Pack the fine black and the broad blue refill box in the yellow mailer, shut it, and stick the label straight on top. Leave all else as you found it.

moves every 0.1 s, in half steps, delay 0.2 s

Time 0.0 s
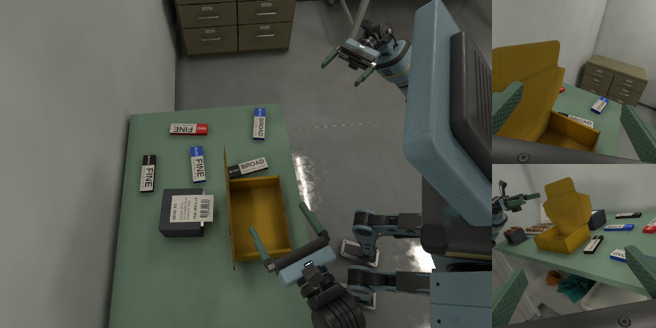C562 R572670419433507426427506568110e663711427 L517652301457507590590501543110e567692194

hold
R500496500 L500496500
R500486500e503484503 L500484500e500502513
R500472500e508468504 L502470499e500496519
R500460500e506458506 L502460499e500484519
R502452499501500502500e505454507 L500454500500500500500e495476517
R500448500e503454508 L500448500e493470515
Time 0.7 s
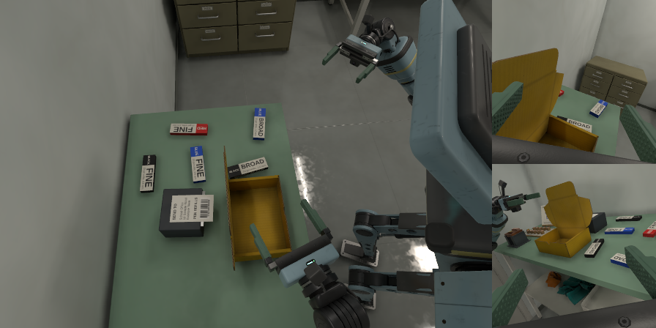C562 R572665419433507426427506568110e664707428 L518647301457507590590501543110e566691196

R500454500e502456506 L500452500501500502500e498468511
R500460500e503458501 L500460500e501468508
R500460500e503458501 L500460500e503466508
R500460500e503458501 L500460500e503464508
R500460500e502458499 L500460500e503464508
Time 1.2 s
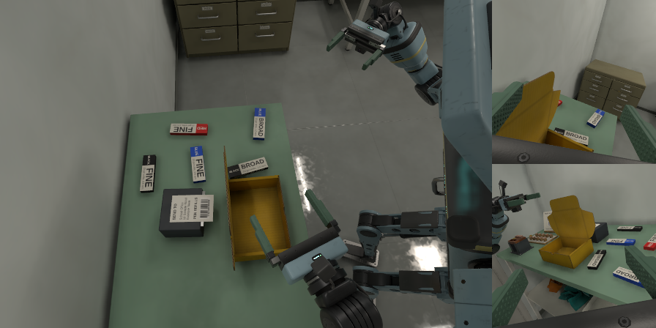C562 R572652419433507426427505568110e664694430 L518634301457506590590502543110e565683199

R500456500e503456501 L500456500e503462508
R500456500e503454501 L500456500e505460507
R500460500e504456499 L502460499e508460506
R500460500e504454499 L500460500e508462506
R500462500e506454498 L498462501e511462507
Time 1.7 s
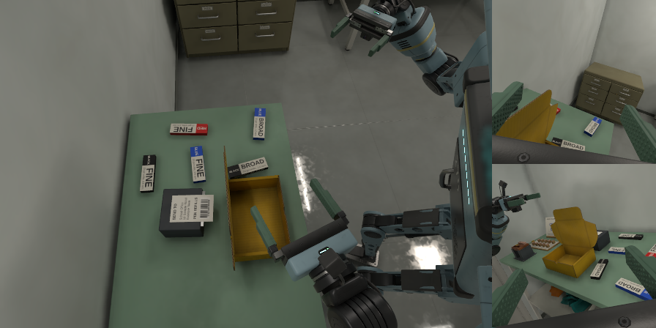C562 R572640419433506426427505568110e665682430 L518622301457506590590502543110e566673201

R500472500e509456495 L498474501e518464504
R498486501499500498500e510466492 L498488501499500498500e520476503
R498500501e508484497 L498502501e512494504
R500504500499500498500e504498501 L498506501499500498500
hold
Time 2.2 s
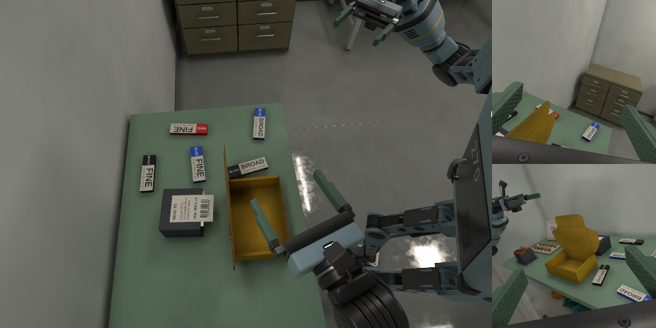C562 R572632419433507426427505568110e666670429 L517615301457506590590501543110e570663203

hold
hold
hold
B500498504
B500495510
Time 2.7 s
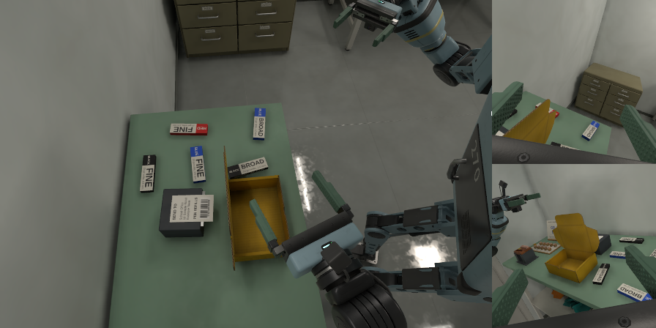C562 R572633419433507426427506568110e667670429 L517615301457507590590501543110e570664203

B501491516
B501487522
B501484528
B501481534
B502478539
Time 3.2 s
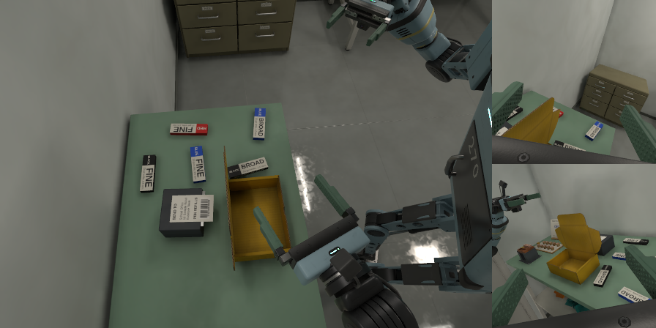C562 R567633419437507423423506563110e662670434 L519615298452507587587501548110e576664203

B502476544
B502473549
B502471553
B503468556
B504467559
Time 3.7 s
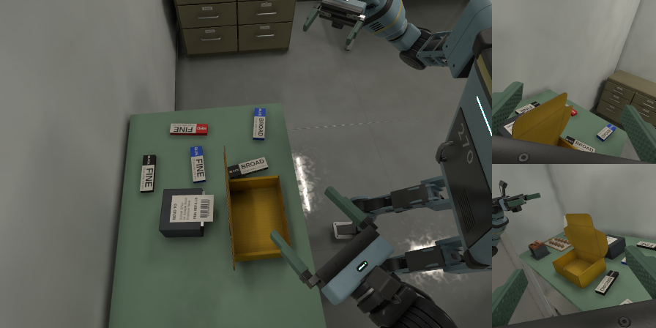C562 R553633418449507414414506551110e644670447 L523615291439507579579501561110e595664206

B504465563
B504464565
B503463566
B504462568
B504462569
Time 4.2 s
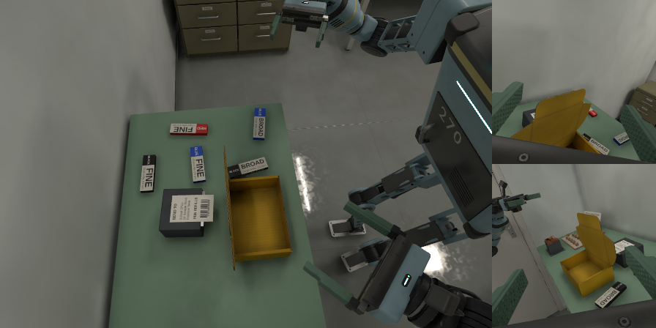C562 R530633411473507404404506528110e613670462 L533615281421507561561501579110e622664216

B504462568
B504462568
B504464566
B504465565
R499500498 B503465563
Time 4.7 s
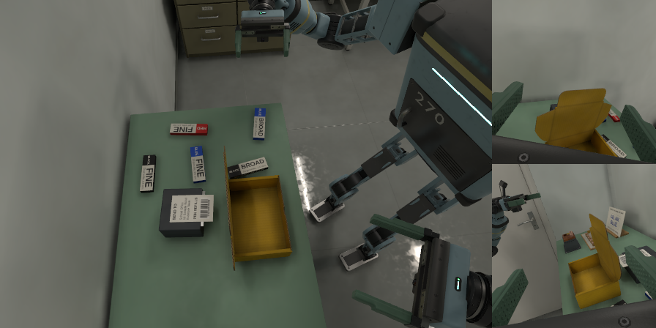C562 R509633398499507400400506502110e576670469 L546615274408507538538501592110e649664234

B503467559
B503469556
B503471552
B502473548
B502476543
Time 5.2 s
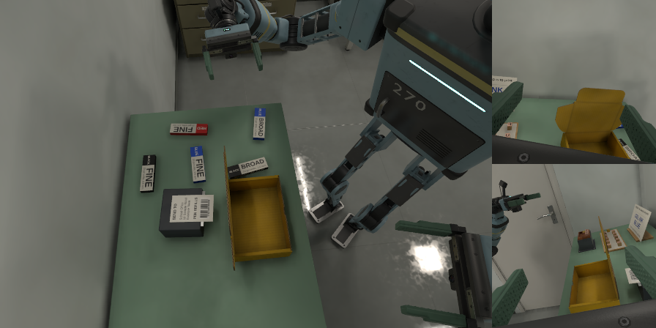C562 R495633384520507402402506480110e542670466 L558615270402507518518501598110e668664255

B502479538
B501482533
B501485527
B501488521
B500492515
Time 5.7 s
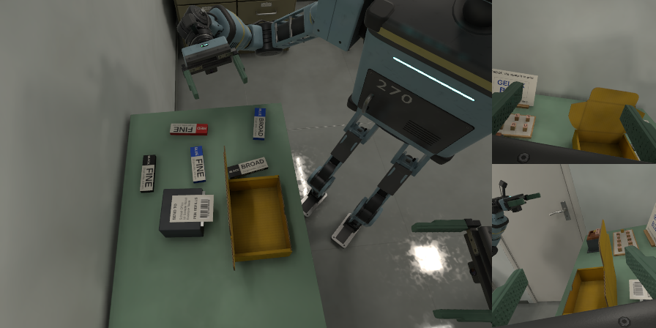C562 R486633370536507407407506464110e520670460 L567615269400507501501501600110e678664272

B500495509
hold
hold
R475524496505504502494
R447548495512506504484
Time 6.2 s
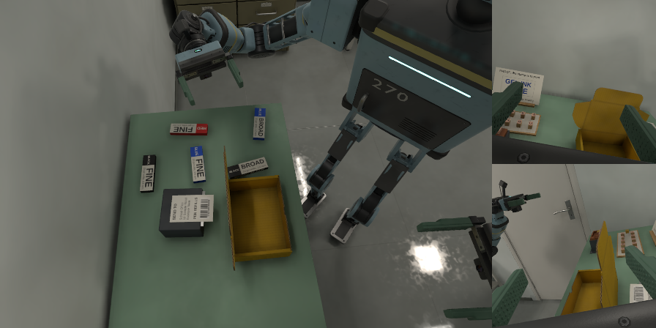C562 R484633367540507409408506460110e513670458 L569615269400507497497501600110e681664278

R426566494515508505500
R413580493517512507490
R407586490522514507500
R407584490522514509490
R407584490522514509500
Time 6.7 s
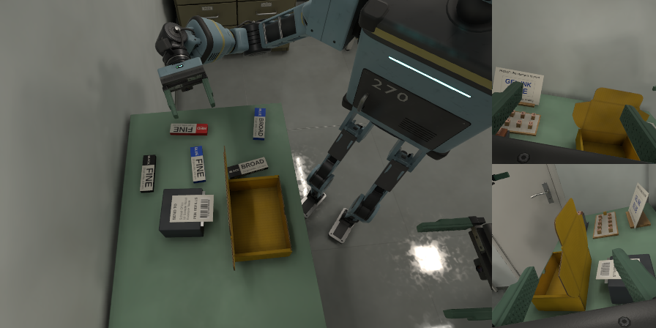C562 R467649366532520408405507468084e509667457 L569615269400507497497501600110e681664278

R407588490522514509496
R407588490522514509500
R411590489524514508500
R414592486524516508500
R419592482524516508500e473494435
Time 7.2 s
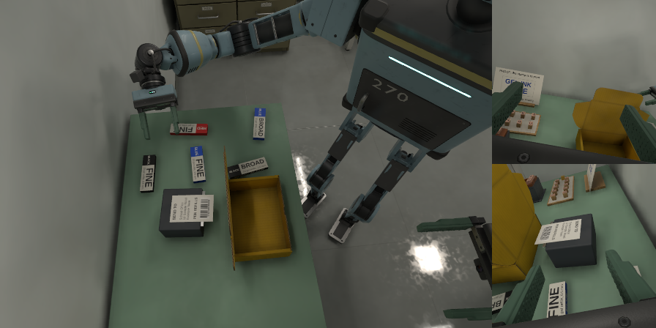C562 R442674363519541411402504481070e499661449 L569615269400507497497501600110e681663278

R432582482522514509500
R450564484517510507500
R473536490510506505500
hold
hold
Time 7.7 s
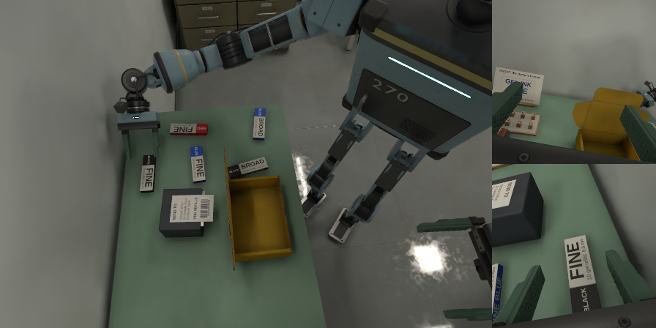C562 R424695359507558419400501492070e492658434 L569615269400507497497501600110e681664278

hold
hold
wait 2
R497500499
hold
hold
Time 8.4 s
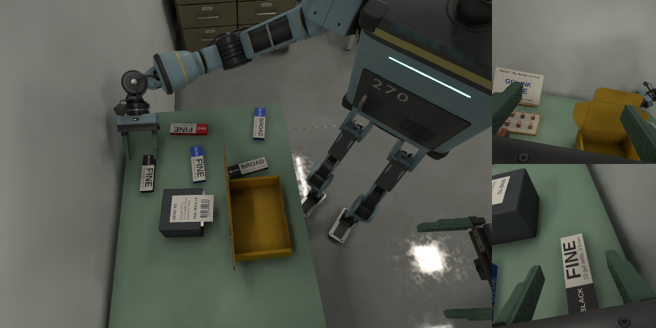C562 R424695359506559420400500493070e491658433 L569615269400507497497501600110e681664278

hold
R505522483
R508544468
R506552464
R503546467
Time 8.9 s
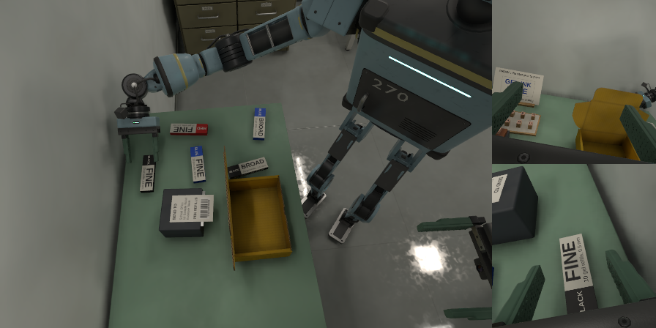C562 R424699356506559420400500492070e491659431 L569615269400507497497501600110e681664278

R502538476
R501526485
R499514492500500500500
hold
R500500500
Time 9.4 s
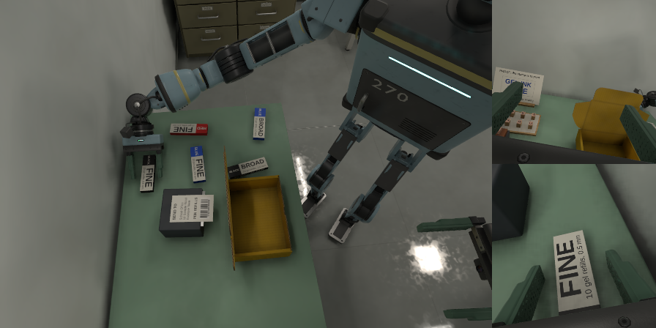C562 R425709349506559419400500492070e492661422 L569615269400507497497501600110e681664278

R501500502500500500465
hold
hold
R500500500
hold
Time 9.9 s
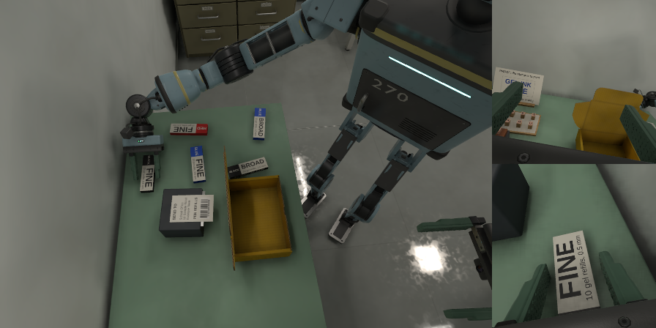C562 R425709349506559419400500492049e492661421 L569615269400507497497501600110e681664278

hold
R500496500
R500470500500500500497
R500444500
R502432499
R503436501
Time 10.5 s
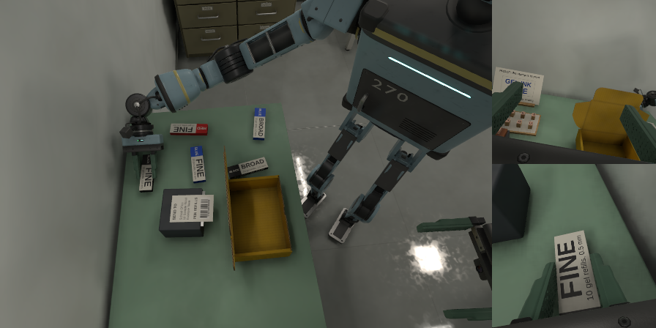C562 R425707349506559419400500492037e492660423 L569615269400507497497501600110e681664278

R500462500
R500486500
hold
R500500500
R503500503
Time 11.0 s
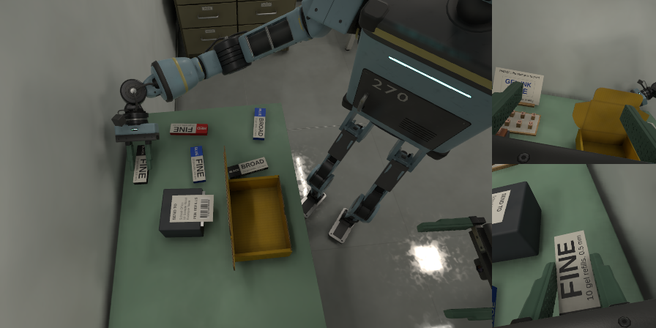C562 R425694349506559420400500492037e491658428 L569615269400507497497501600110e681664278

R528502513e519520531
R557504531
R585502542500498500500
R599494548
R608490549e561512606
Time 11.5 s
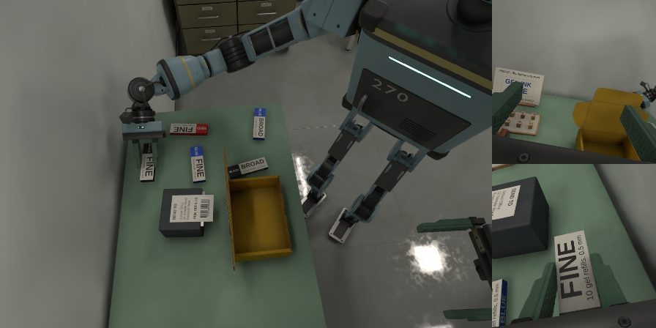C562 R432695353506559420400500492037e495662436 L569615269400507497497501600110e681663278

R612486547e566508598
R614484541
R616482535
R617482527499498498500
R619482513
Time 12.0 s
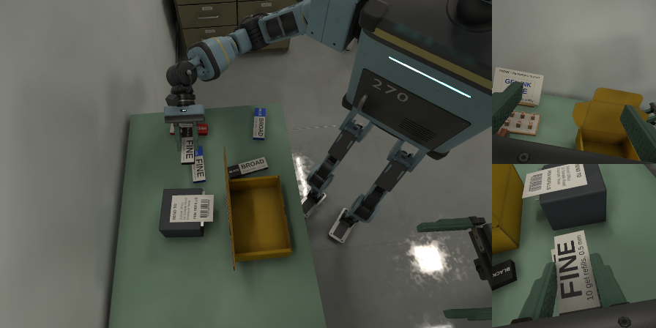C562 R461691365506559420400500492037e512664464 L569615269400507497497501600110e681664278

R617482495e560510532
R613482477498498501500
R602486453
R584492432
R566496409
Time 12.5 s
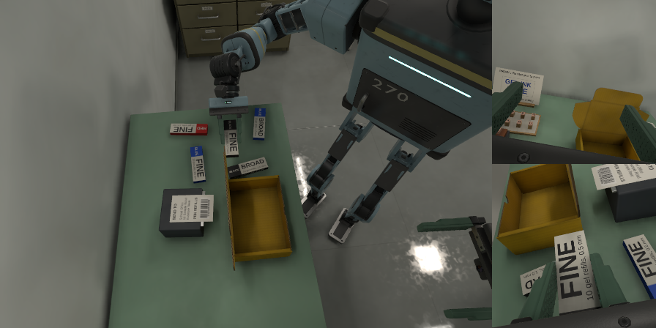C562 R493686367507559419400500491037e529666476 L569615269400507497497501600110e681663278

R548500396e469558405
R532504385e472562385
R518508381e479554374
R506510379e484544370
R499514382e488532375
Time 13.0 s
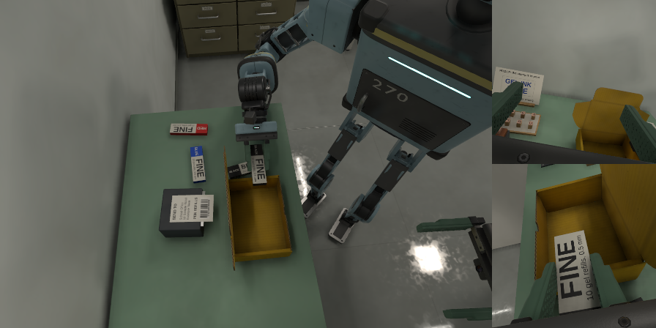C562 R510686341507559419400499491037e523678457 L569615269400507497497501600110e680664277

R496512393e492520388
R495510408e497510408
R496506446e500504445
R498504482
hold
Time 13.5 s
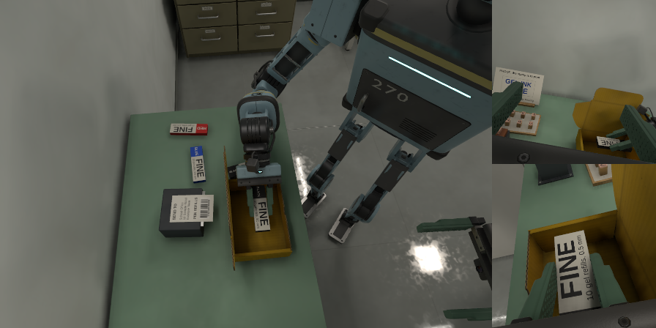C562 R511689311507559419400499491037e520686425 L569615269400507497497501600110e681663278

hold
hold
hold
R499500503
hold
hold
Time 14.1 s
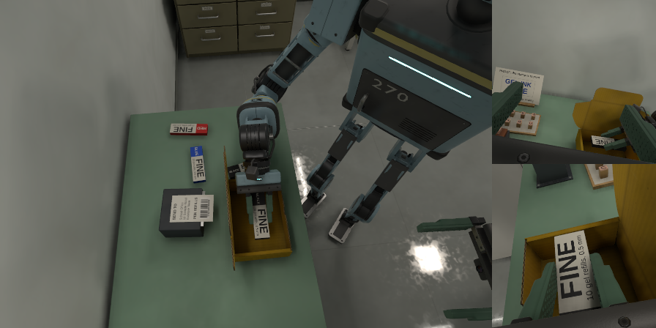C562 R510689308507559419400499491037e520686422 L569615269400507497497501600110e681664278

hold
Re491494503
Re470482513
Re455472516
R500500500e453468517
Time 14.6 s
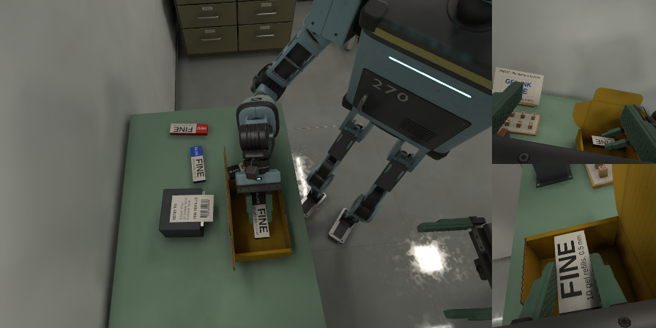C562 R510689309507559419400499491037e520686423 L569615269400507497497501600110e681663278

R502500499499498498500e454466514
Re469476509
hold
R501500502
hold
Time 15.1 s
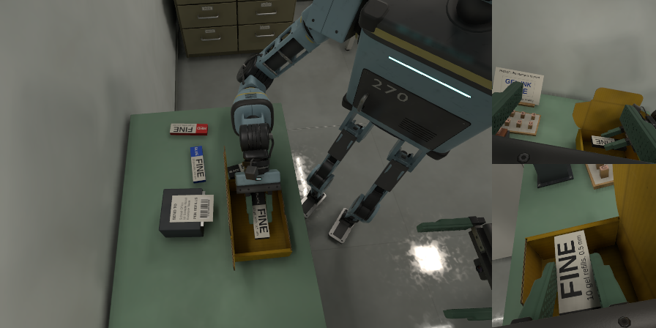C562 R510689309508559419400500490037e509678427 L569615269400507497497501600110e681664278

hold
R500506500
R500528500
R500554500
R499570498
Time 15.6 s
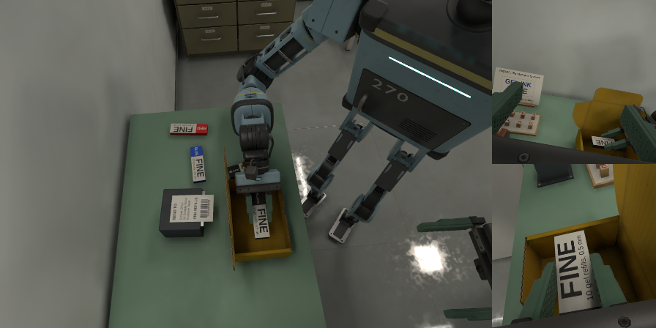C562 R510690309508558419400500490037e509678427 L569615269400507497497501600110e681664278

R499572498
R500558500
R498538501500502500517
R498518501
hold
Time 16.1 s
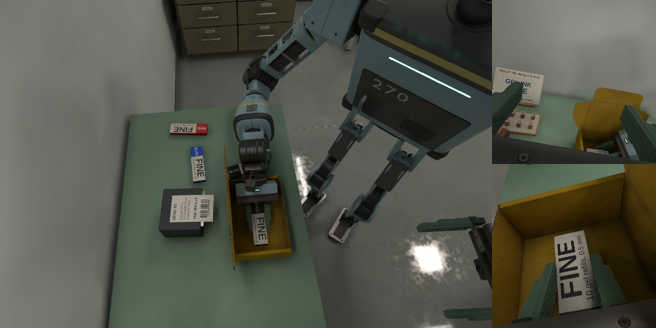C562 R510707309508559419400500490037e513681429 L569615269400507497497501600110e681664278

R500500500
R500496500
R501470502
R500438500
R501420502
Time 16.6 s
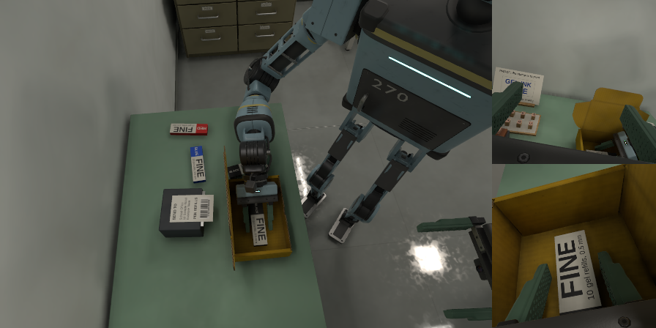C562 R510708309508559419400500491054e514682430 L569615269400507497497501600110e681664278

R506414506500498500516
R521422524
R539436544
R543454551
R537468546e497490533
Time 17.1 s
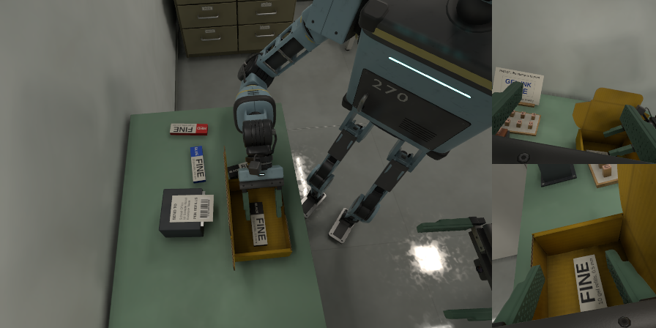C562 R513687312508558419400500490070e509678429 L569615269400507497497501600110e681664278

R522484526502500499500
R507494508
hold
hold
hold
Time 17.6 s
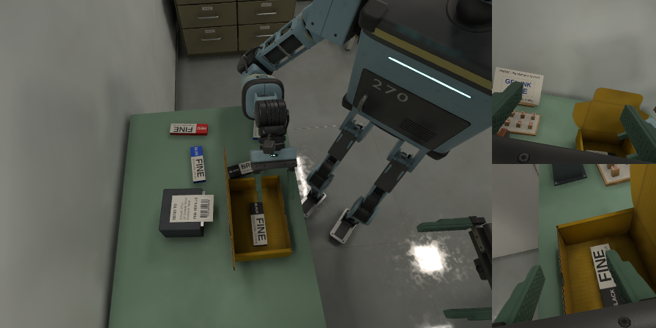C562 R520680320508559420400500490070e509677436 L569615269400507497497501600110e681664278

B500503494
B500508482
B499513468
B499518456
B499523446
B500527437
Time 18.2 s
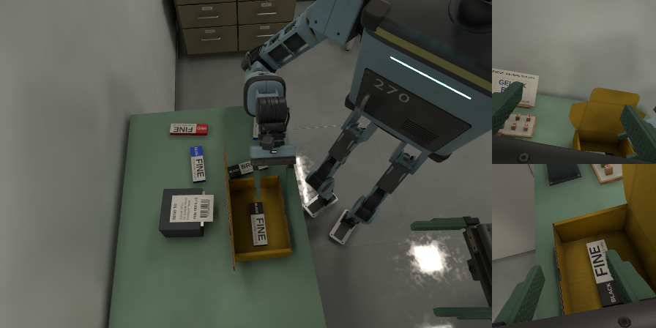C562 R519680324504559419400500495070e514677439 L565615270400507502502501600110e677664272

B500529432
B500530428
B500531426
B500530427
B500529431
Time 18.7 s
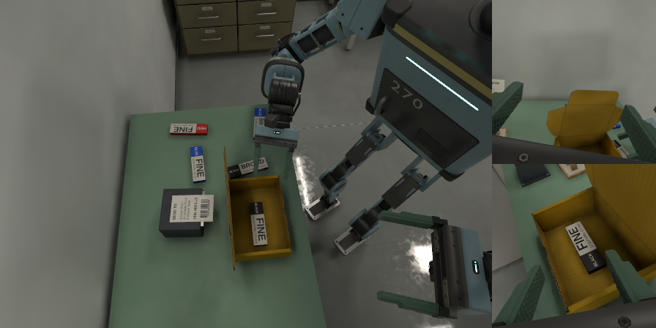C562 R517680339484559421402500520070e540677453 L549615276404507526526501596110e658664251

B500526438
B499523445
B499519455
B499514466
B500508479
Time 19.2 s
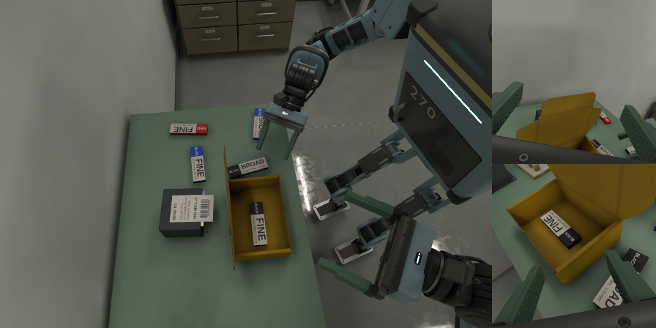C562 R519680355465559427410500544070e570677460 L534615286413507550550501587110e633664235

B500503491
hold
hold
hold
hold
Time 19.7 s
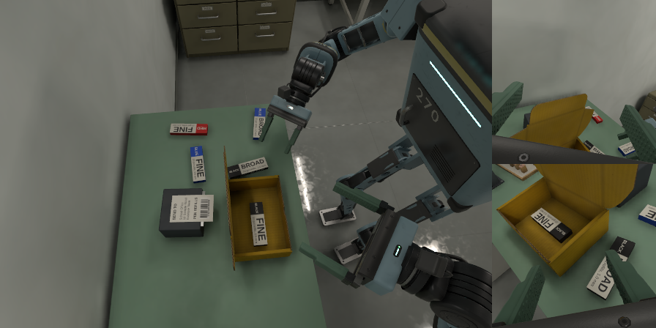C562 R520680360460559430414500550070e578677460 L530615290417507556556501583110e625664232

hold
hold
R496504525502494499500 L481516494494510496487
R491510552504486499500 L461534486488522491465
R487516577508480497500 L441548478481532490500
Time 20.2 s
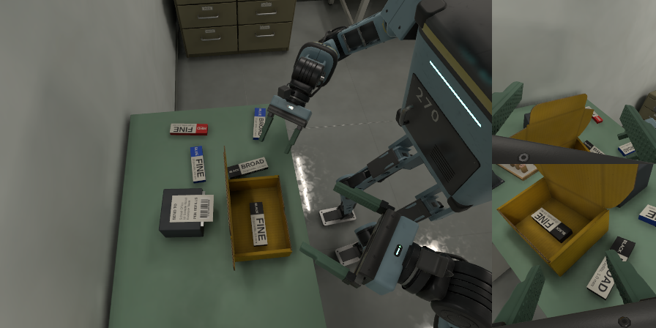C562 R520680361460559430413500549070e578677460 L530616290418507557557501582110e625664232

R485520590508476497500 L434558475478538486460e432476507
R484522599508474497500 L434558476476544485500
R484524599509472497500 L438556481476544485477
R483528595510470499500 L442554486476542485500
R486534586510470499500 L445556494476542485500
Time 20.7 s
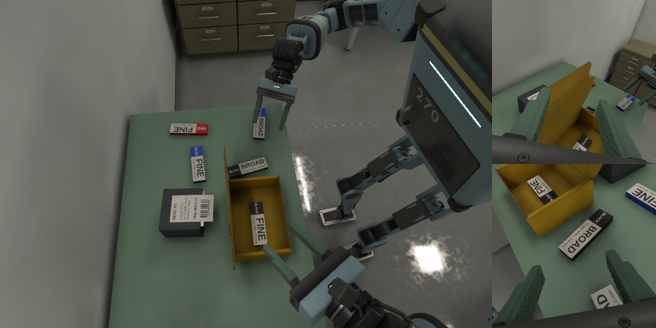C562 R516685384476565428405499530070e580659480 L513630284444529578582506557044e611657232

R489532565508474497500 L448556503476538487500
R491530546506480498500 L453556510478534486500
R494524530506486498500 L457554515481530488500
R499514515 L462550518484526491500
L469540515487518492500
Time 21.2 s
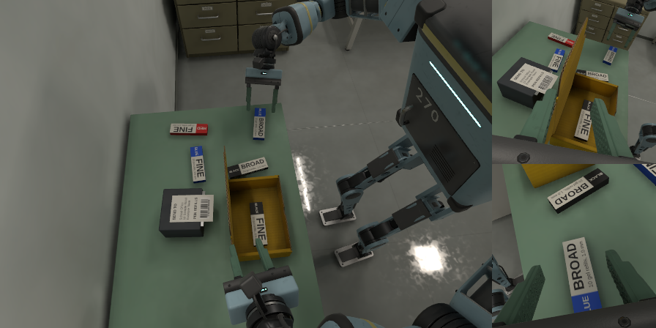C562 R513693402494570428400500509070e580651485 L500644284477549584597504524040e585643243

L486520507492508496500
hold
hold
hold
R498522488
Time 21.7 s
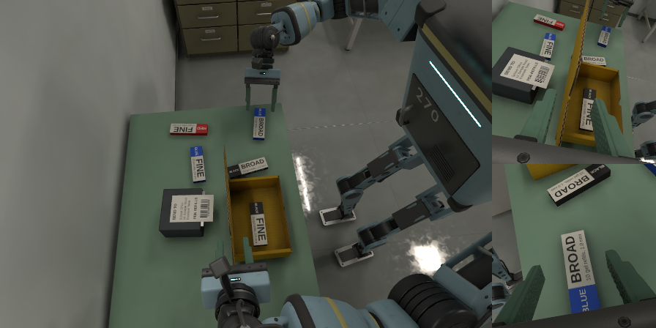C562 R513695404496571429400500506070e580651485 L494652288492557582600500509040e574633253

R500546477
R501554472
R500548475501502502500
R499538479
R498528488
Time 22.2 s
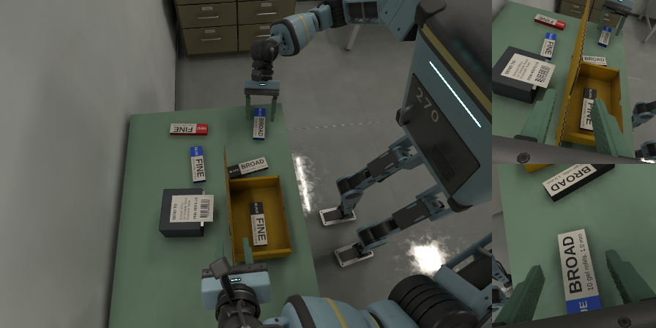C562 R513704399496571429400500506070e579657481 L494652287492557581600500510040e574633253

R500514494
hold
R500500500
R500500500500500500465
hold
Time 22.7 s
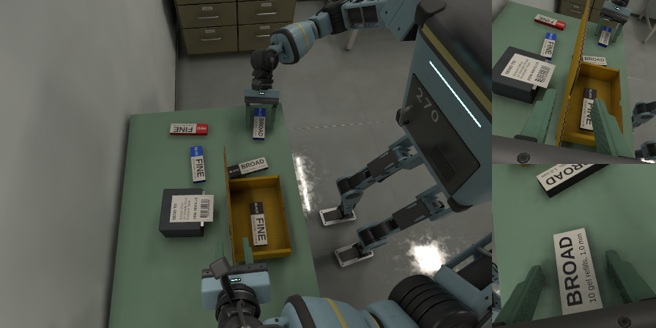C562 R513709397495571430400500507070e579661478 L494652287492557581600500510040e574633253

hold
hold
hold
hold
R500494500
R500470500500500500497
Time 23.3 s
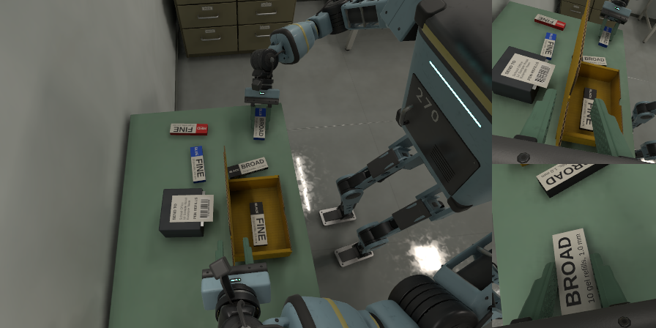C562 R513709397495571430400500507037e579661478 L494652287492557581600500510040e574633253

R499444503
R501434502e494478513 L500500500
R502438499
R500462500
hold
